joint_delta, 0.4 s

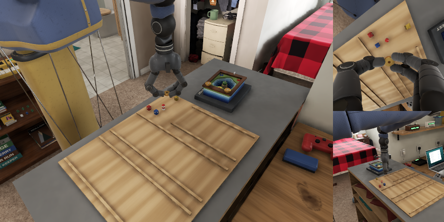R joints 99 33 -114 117 -70 -1 134, 651 -119 969, 0 1 -100, 79 61 0, 12, tips 0 -19 158, 15 16 160, -15 15 160. Torso joints 806. Camera 953 -728 1438, -35 69 -63, 91 42 -4

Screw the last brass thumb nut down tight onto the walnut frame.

R510454488464515514197488t500505498i500497499m500495498
